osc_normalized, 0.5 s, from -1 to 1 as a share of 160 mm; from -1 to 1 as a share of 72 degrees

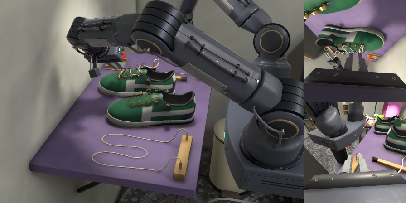R 300 -311 65, -46 81 -37, 87 50 0, 18. L 545 -77 126, -22 -65 -73, 97 -10 -21, 13. Base. Camera 210 913 645, 18 -82 -54, -98 -22 0

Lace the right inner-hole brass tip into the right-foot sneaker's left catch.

[-0.072, 0.137, -0.095, 0.000, 0.000, 0.000, 0.68, -0.001, 0.006, 0.001, 0.000, 0.000, 0.000, 0.76, 0.000, 0.000, 0.000]
